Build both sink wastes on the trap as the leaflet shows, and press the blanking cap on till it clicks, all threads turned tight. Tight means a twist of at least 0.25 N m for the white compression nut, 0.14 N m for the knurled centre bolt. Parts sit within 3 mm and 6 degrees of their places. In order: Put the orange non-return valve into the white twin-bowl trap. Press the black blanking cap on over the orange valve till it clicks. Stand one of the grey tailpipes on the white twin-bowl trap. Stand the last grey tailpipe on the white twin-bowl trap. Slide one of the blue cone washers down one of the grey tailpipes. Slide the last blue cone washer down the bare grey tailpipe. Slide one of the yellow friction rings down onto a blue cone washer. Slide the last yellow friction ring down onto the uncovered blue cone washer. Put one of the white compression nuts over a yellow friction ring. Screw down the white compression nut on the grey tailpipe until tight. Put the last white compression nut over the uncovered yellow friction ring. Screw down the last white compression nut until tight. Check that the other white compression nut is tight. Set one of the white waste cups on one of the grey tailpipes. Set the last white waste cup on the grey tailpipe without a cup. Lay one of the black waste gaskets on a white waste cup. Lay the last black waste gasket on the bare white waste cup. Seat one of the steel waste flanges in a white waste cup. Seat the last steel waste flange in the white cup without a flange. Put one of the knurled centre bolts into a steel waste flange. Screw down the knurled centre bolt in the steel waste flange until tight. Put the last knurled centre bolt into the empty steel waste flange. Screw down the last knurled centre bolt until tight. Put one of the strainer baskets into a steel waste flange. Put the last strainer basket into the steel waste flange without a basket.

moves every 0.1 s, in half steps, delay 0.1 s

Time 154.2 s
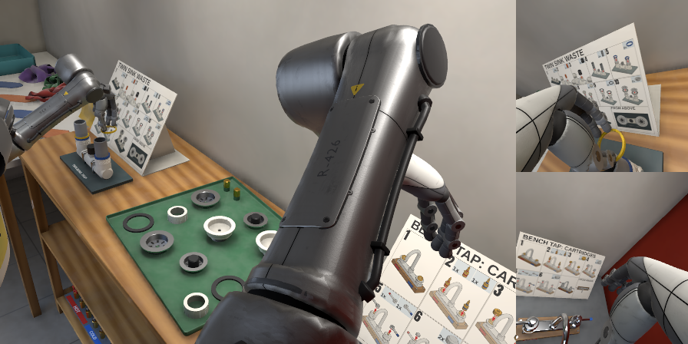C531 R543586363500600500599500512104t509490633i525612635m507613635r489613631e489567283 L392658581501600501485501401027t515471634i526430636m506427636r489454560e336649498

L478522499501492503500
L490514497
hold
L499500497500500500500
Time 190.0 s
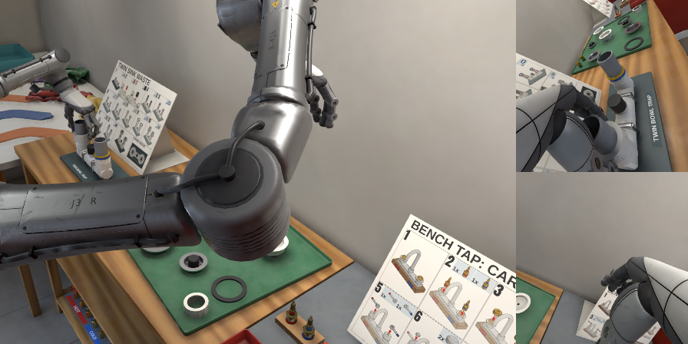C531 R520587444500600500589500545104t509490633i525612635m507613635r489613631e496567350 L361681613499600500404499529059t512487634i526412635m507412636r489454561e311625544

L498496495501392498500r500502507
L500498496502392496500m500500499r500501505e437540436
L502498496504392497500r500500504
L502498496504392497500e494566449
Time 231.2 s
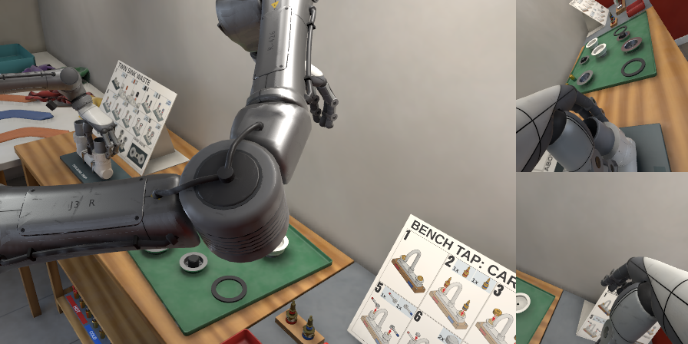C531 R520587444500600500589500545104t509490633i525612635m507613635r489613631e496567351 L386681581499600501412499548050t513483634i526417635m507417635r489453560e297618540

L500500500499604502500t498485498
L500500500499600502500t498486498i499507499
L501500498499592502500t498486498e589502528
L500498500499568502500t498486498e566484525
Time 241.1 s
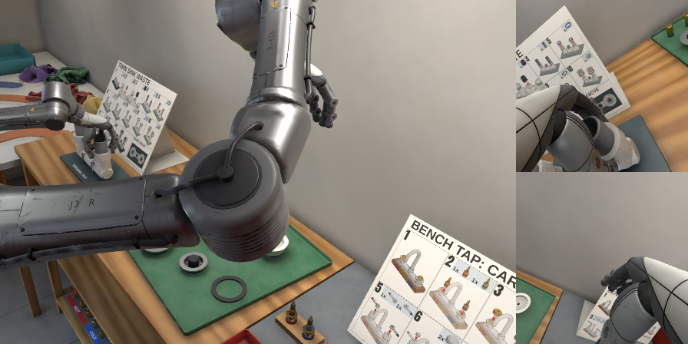C531 R520586444500600500589500545104t509490633i525612635m507613635r489613631e496567351 L386681581499600500425499434050t513484634i526418635m506417635r489456567e289636525

L498498499498602499500t500486498r500499497e508376561
L497498501498600499500t500485498m500508498r500499497
L497498501498602499500t500485498r500499497
L497496501498606499500t500485498r500499497
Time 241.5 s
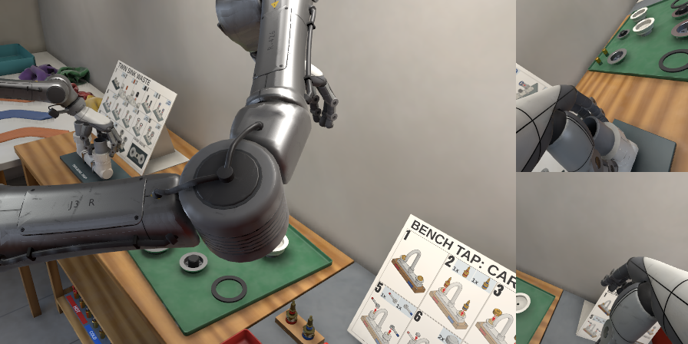C531 R520587444500600500589500545104t509490633i525612635m507613635r489613631e496567350 L386681581499600500400499502050t513483634i526418635m507417635r489455563e288612537

L498496499498608499500t500486498
L500496500498610499500t500486498r500499499
L500496500498610499500t500486498i499508499
L500496500499606502500t500486498
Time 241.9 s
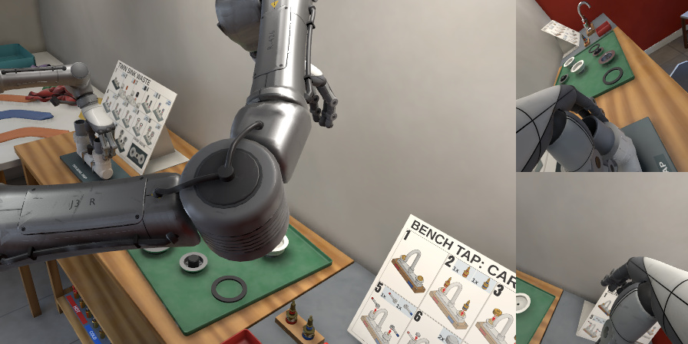C531 R520586444500600500589500545104t509490633i525612635m507613635r489613631e496567351 L386681581500600500431500572050t513483634i526417635m507417635r489454560e304615545

L500496500501596503500t500486498
L500496500501578503500t500486498e576500523
L498496499499544502500t500487498
Lt500487498
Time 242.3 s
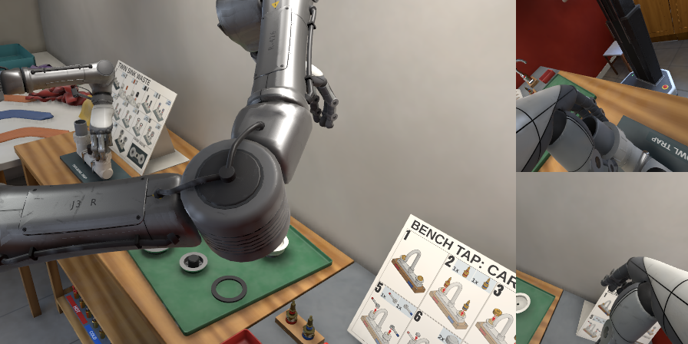C531 R520587444500600500589500545104t509490633i525612635m507613635r489613631e496567350 L386681581500600500486500599050t513483634i526417635m507417635r489454561e321618550

Lt500487498
Lt500487498
Lt500491499i499506499m500506499
L501496498502500501500t500498500i500501500m500501500
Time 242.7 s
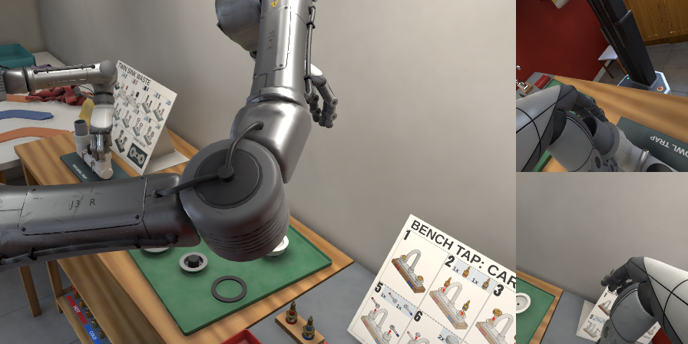C531 R520586444500600500589500545104t509490633i525612635m507613635r489613631e496567350 L386681581500600500488500599050t513483634i526417635m507417635r489454561e322617551

L501496498502498501500t500501500i500499500m500499500
L499496497500494500500
L499496497500482500500t500501500i500499500
L499498497500458500500t500501500m500499500
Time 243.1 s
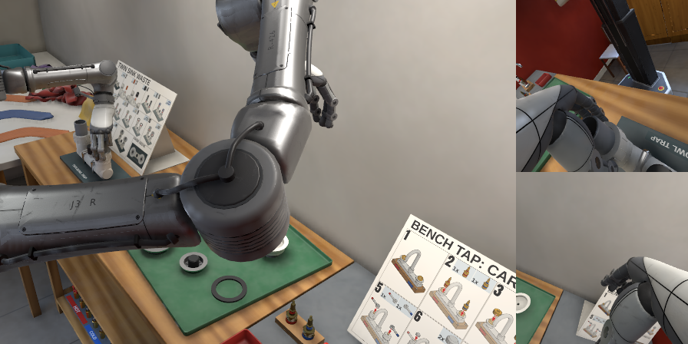C531 R520587444500600500589500545104t509490633i525612635m507613635r489613631e496567350 L386681581500600500484500599053t513484634i526415635m507415636r489454561e322617551

L499498497500432500500t499504500i500497500m500496500
L496498498501410498500i499495500m500495500r500501504
L496496498501398498500r500501506
L497496496501394498500t500501500i499498500m500499500r500501506e410464469
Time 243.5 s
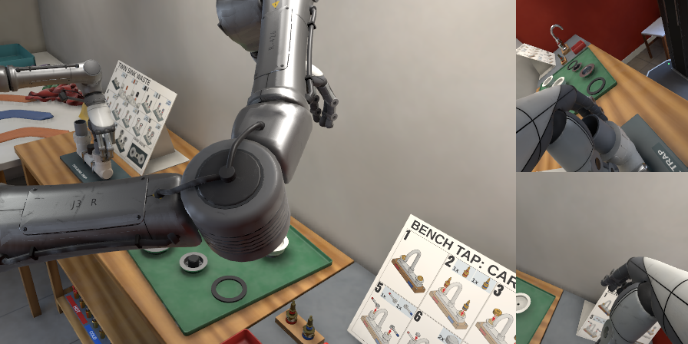C531 R520587444500600500589500545104t509490633i525612635m507613635r489613631e496567350 L386682581499600500437499578061t512488634i526411636m507411636r489455563e312615548

L497496496501394498500r500501506
L497498496501398498500r500501505
L497498496501404498500
L500498496502410496500r500501502e452486471
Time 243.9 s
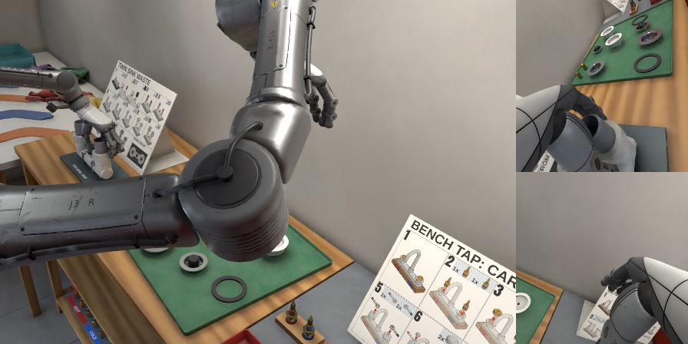C531 R520586444500600500589500545104t509490633i525612635m507613635r489613631e496567350 L386681581498600499401498514062t512488634i525410636m507410636r489456570e294606542

L502498492502414496500e456550460
L501498494502412496500e466606450
L500496496504402497500
L501496498504394497500
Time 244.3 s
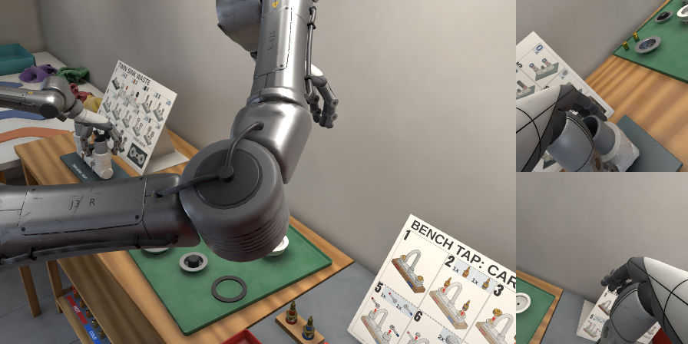C531 R520587444500600500589500545104t509490633i525612635m507613635r489613631e496567350 L386681581499600498412498452062t512488634i525410636m507410636r489457571e285612535

L501498498503392499500
L502498496502400501500
L502498496504412502500
L502498496504432502500t501497500i500503500m500503500
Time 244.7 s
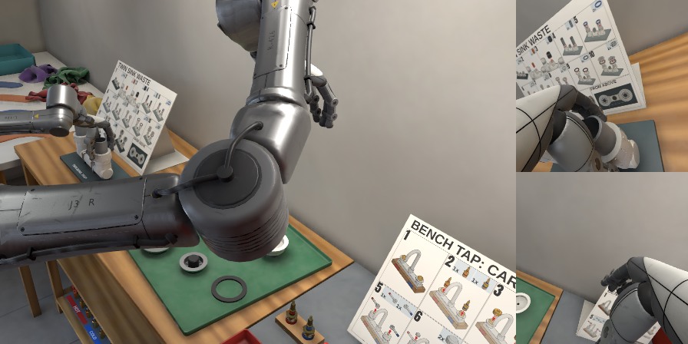C531 R520587444500600500589500545104t509490633i525612635m507613635r489613631e496567351 L386681581501600499468499405062t512488634i525410636m507410636r489457571e292638527

L499498497501460503500t501495500i500505500m500505500
L499496497501482503500t501495500m500505500
Lt501496500i500505500m500506500
L499498497500504500500t500501500i500505500m500506500
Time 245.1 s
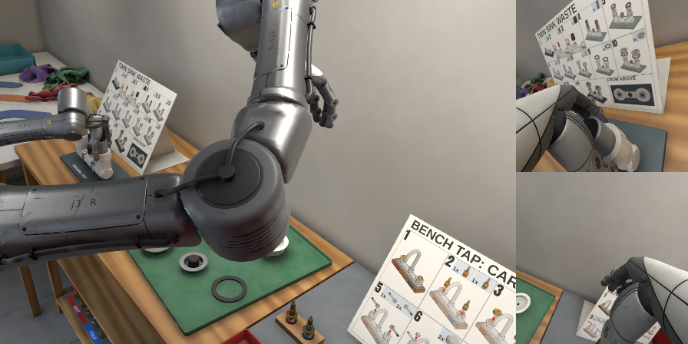C531 R520587444500600500589500545104t509490633i525612635m507613635r489613631e496567351 L386681581500600500493500400054t513485634i525415636m507415636r489457571e300646526

L499498497500512500500i500505500m500506500
L499498497500524500500t500499500i500501500m500501499
L500498496500544500500t500493500i500502500m500503499r500500499
L498498495500566500500t501487499i500505499m500505498r500500497
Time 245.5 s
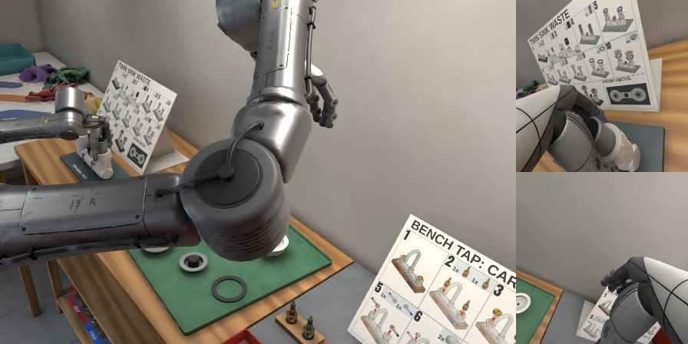C531 R520587444500600500589500545104t509490633i525612635m507613635r489613631e496567351 L386681581500600499480499402052t513486634i525418636m506418636r489457571e298644526

L497498496500588500500t501484498i500507499m500508498e439416512
L497498496501602498500t501486498r500500497
L497498496499610497500t501486498i499509499m500509498r500500497
L497498496498604499500t501486498r500500497
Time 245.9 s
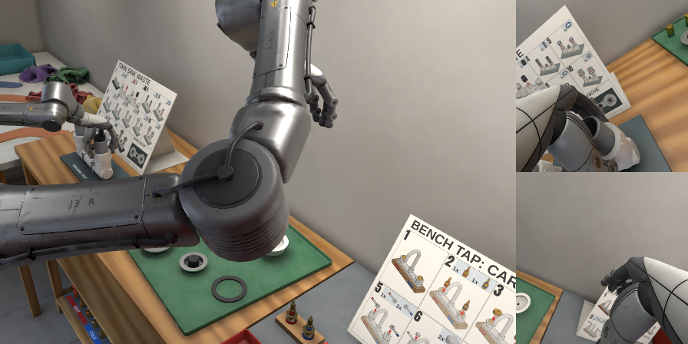C531 R520586444500600500589500545104t509490633i525612635m507613635r489613631e496567350 L386682581499600500425499434049t513483634i526418636m506418635r489457568e287628529

L497498496498592499500t500486498r500500497e523360558
L496498500498582499500t500486498r500499497
L496498500500582500500t500486498r500499497e544478533
L496498500500588500500t500486498r500499497
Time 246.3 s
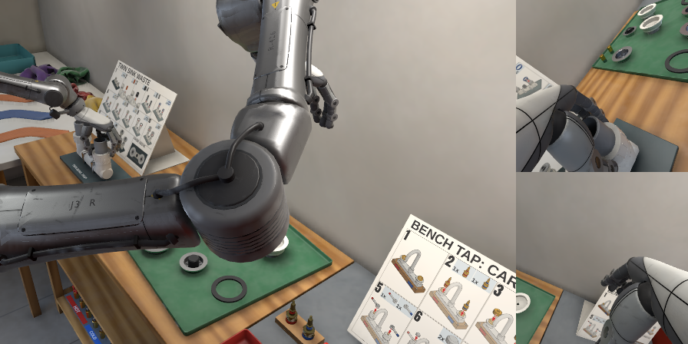C531 R520587444500600500589500545104t509490633i525612635m507613635r489613631e496567350 L386681581499600500400499494049t513483634i526418636m506418635r489456564e289601540

L496498498498596499500t500486498
L498498499498604499500t500486498r500499498
L498498499497608501500t500486498
L498496499499610502500t500487498r500498499
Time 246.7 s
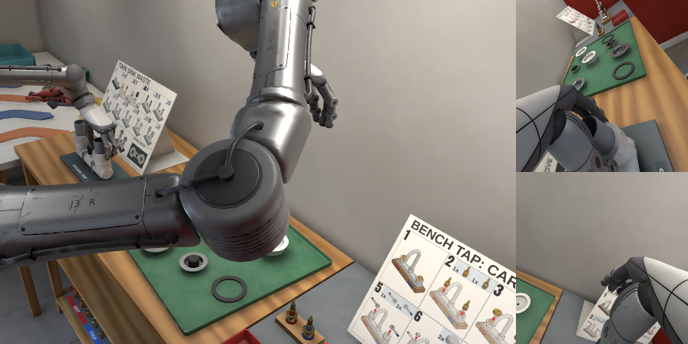C531 R520586444500600500589500545104t509490633i525612635m507613635r489613631e496567350 L386682581500600501420500560049t513483634i526417636m506418635r489455561e300609544

L498496499499604502500t500487498
L498496499501594503500t500487498
L497496501501572503500t500487498
L498496499501538503500t500487498
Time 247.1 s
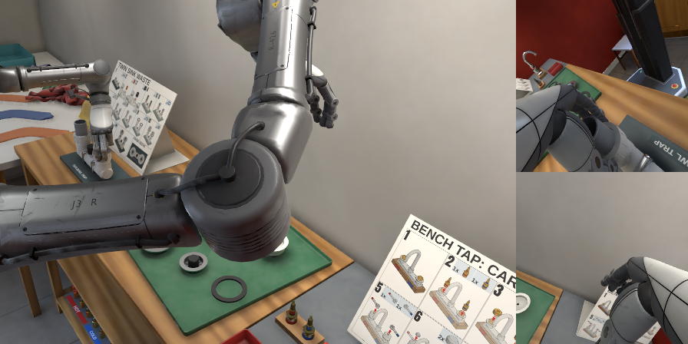C531 R520587444500600500589500545104t509490633i525612635m507613635r489613631e496567350 L386682581501600500478500598049t513483634i526417636m506418636r489453560e318616550

Lt500487498i499510498
Lt500487498
Lt500487498
Lt500487499
Lt500487499e511522497
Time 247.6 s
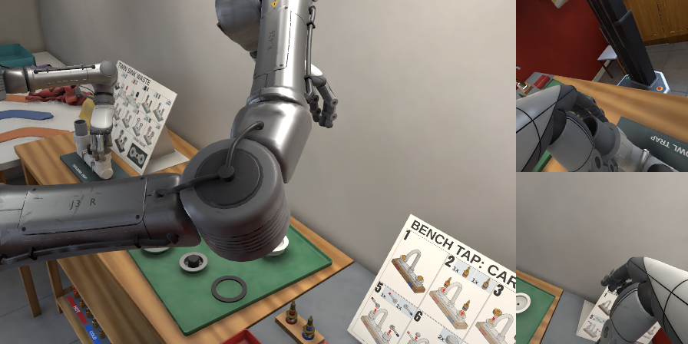C531 R520586444500600500589500545104t509490633i525612635m507613635r489613631e496567350 L386682581500600500488500599049t513483634i526417635m506418636r489453560e322617551

Lt500487499e513546489
Lt500487498e517552486
Lt499487498
Lt499487498
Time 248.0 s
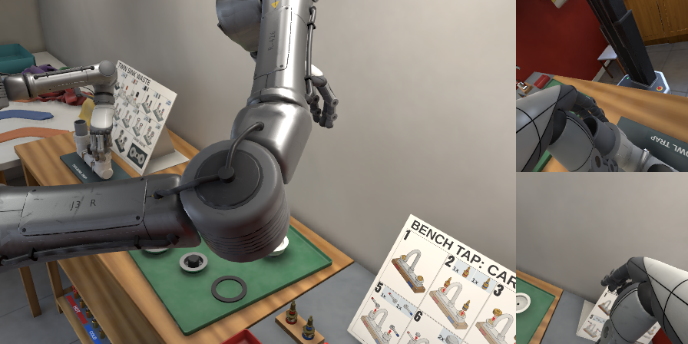C531 R520587444500600500589500545104t509490633i525612635m507613635r489613631e496567350 L386682581500600500488500599049t513483634i526417635m506418636r489453560e323623549

Lt499487498
Lt499487498
Lt499487498
L499498497t499487498
Lt499487498
Lt499486498
Lt499486498
L499498497t499486498m501509498
Lt499486498
Lt499486498
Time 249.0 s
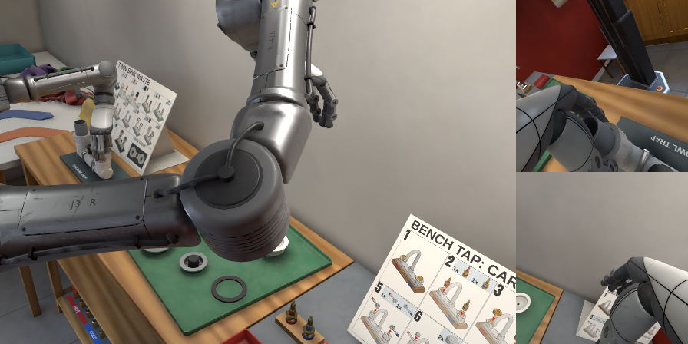C531 R520587444500600500589500545104t509490633i525612635m507613635r489613631e496567350 L386682581500600500488500599049t513483634i526418635m507418635r489453560e323624549

Lt499486498
Lt499486498i498509499
Lt500492499i499505499m500505499
L497496501t500499500i500501500m500501500e507494504
L499496502500496500500t500501500i500499500m500499500e503486506
L499496502500492500500e499482506
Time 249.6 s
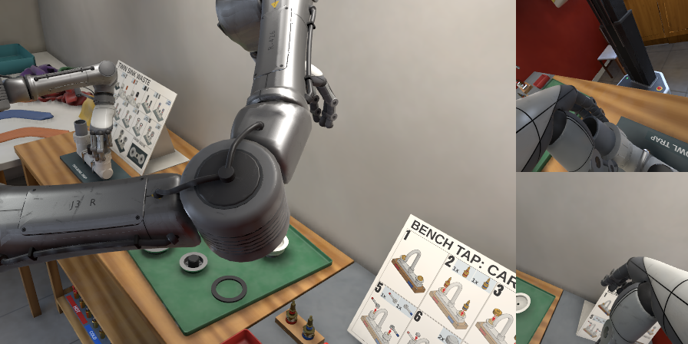C531 R520587444500600500589500545104t509490633i525612635m507613635r489613631e496567350 L386682581500600500488500599051t513484634i526416635m507417636r489453560e323624549

L498496499500478500500t500501500i500499500m500500499e489484503
L498498499500452500500t500502500m500500499
L496498498501428498500t499505500i500496500m500496500
L497498496501408498500t499504500i499495500m500494500r500502505e424514468
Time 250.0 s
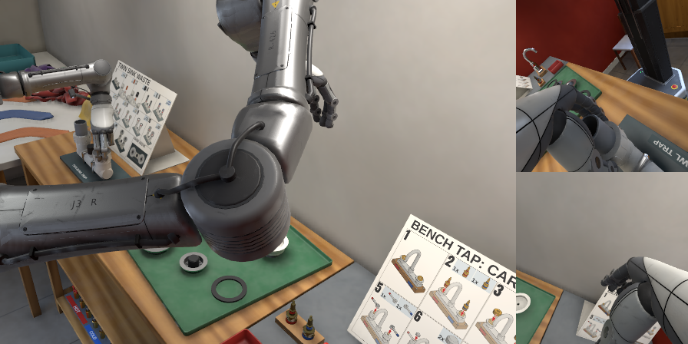C531 R520587444500600500589500545104t509490633i525612635m507613635r489613631e496567350 L386682581499600500464500593055t513485634i527414636m507415635r489453560e319621549

L497496496501396498500t500502500m500494500
L497496496501392498500i499498500m500498500r500501506
L497496496501392498500r500501506
L499498497501392498500i500501500r500501505e422506451
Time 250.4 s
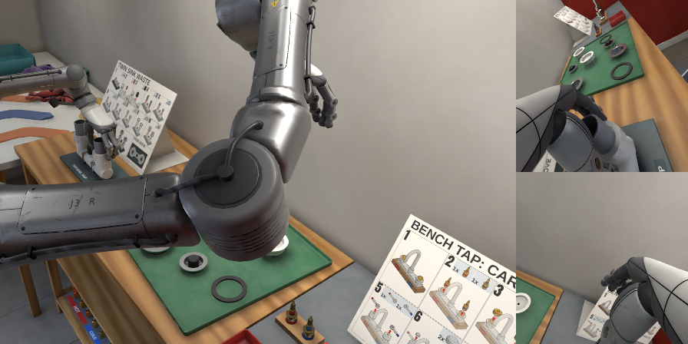C531 R520586444500600500589500545104t509490633i525612635m507613635r489613631e496567350 L386682581498600500411498545062t512488634i525410636m507409635r489455566e301621541

L500500496502392496500r500501504
L500498496502394496500e454542447
L501496494502394496500
L502496496504394497500e508606443
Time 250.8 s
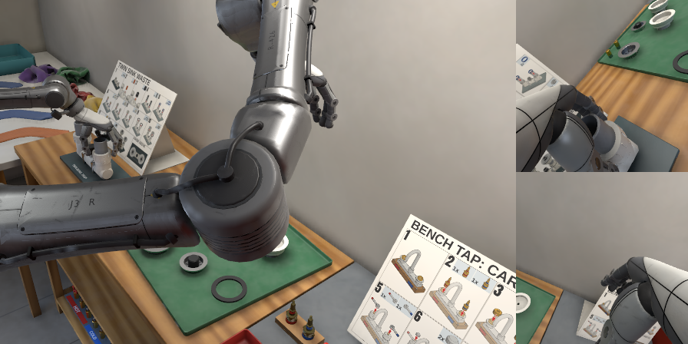C531 R520587444500600500589500545104t509490633i525612635m507613635r489613631e496567350 L386682581498600498405498470062t512488634i525411636m507410635r489456571e288624531

L502496496504392497500
L502496496503392499500
L502496496503398499500
L502496496504412502500
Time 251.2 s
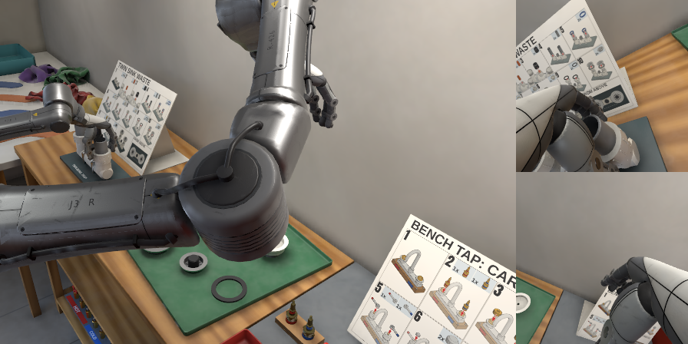C531 R520586444500600500589500545104t509490633i525612635m507613635r489613631e496567351 L386681581501600498453499412062t512488634i525411636m507410635r489456571e293646521

L502496496504432502500t500497500i500503500m499503500
L499498497501460503500t501495500i500505500m499505500
L499498497501482503500m500505500
Lt500501500i500505500m500505500
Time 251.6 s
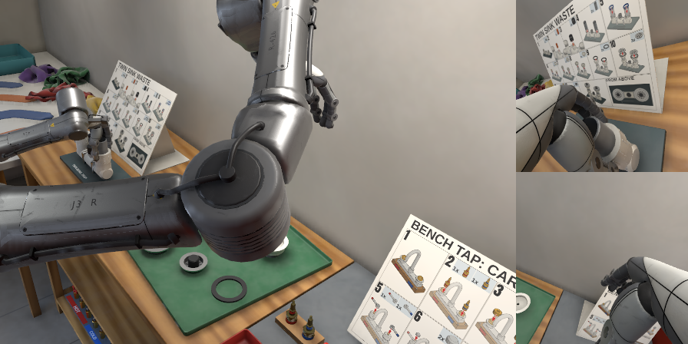C531 R520587444500600500589500545104t509490633i525612635m507613635r489613631e496567351 L386682581501600499492499400056t513486634i525414636m506413635r489456571e306657519

L499498497500504500500t500501500i500505500m500505500
L499498497500510500500i500505500m500505500
L499498497500524500500t500497500i500501500m500501500
L499498497500544500500t501491499i500503499m500503499r500500498
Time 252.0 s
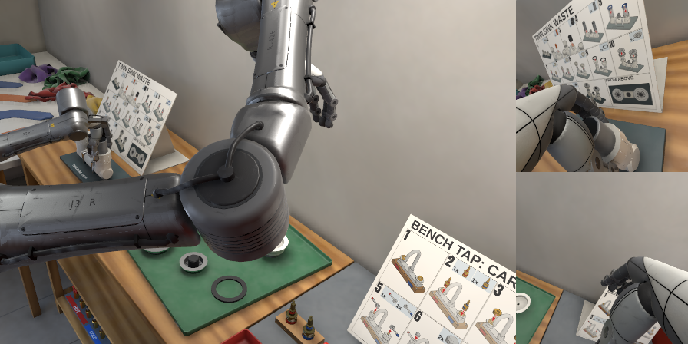C531 R520587444500600500589500545104t509490633i525612635m507613635r489613631e496567351 L386682581500600500488500401053t512487634i526418636m507417636r489456571e306657519

L497498496500566500500t501485498i499505499m500505498r500500497
L497496496500590500500t501485498i499507499m500506498r500500497
L497496496501604498500t501485498i499508499m500508498r500500497
L496496498499608497500t501486499i499509499r500500497
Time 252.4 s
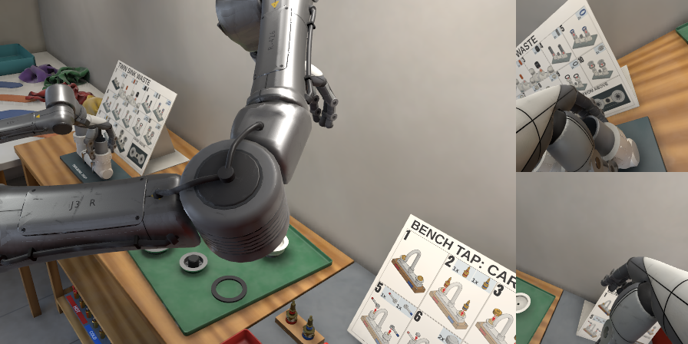C531 R520586444500600500589500545104t509490633i525612635m507613635r489613631e496567351 L386682581498600499439499421050t513484634i525418635m507418635r489456568e295647521

L496496498499608497500t500486499r500500497
L496498498498608499500t500486499r500500497e498382565
L496498500498608499500t500486498r500499497
L497496501498606499500t500486498r500499497e555464553
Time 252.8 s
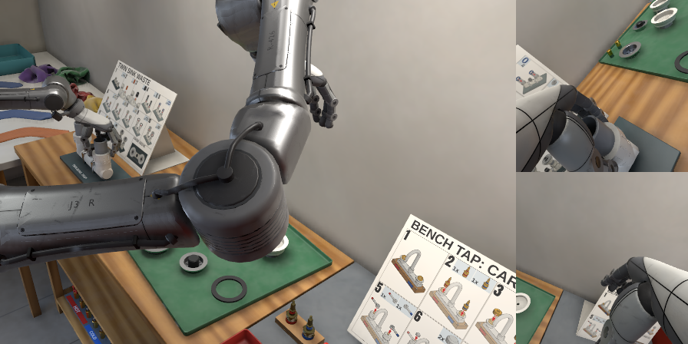C531 R520587444500600500589500545104t509490633i525612635m507613635r489613631e496567350 L386682581498600500401498487049t513484634i525418635m507418635r489456564e287623532

L497496501498608499500t500486498r500499497
L498496499498610499500t500486498r500499498
L498496499498610499500t500486498
L498496499498610499500t500487498r500498499
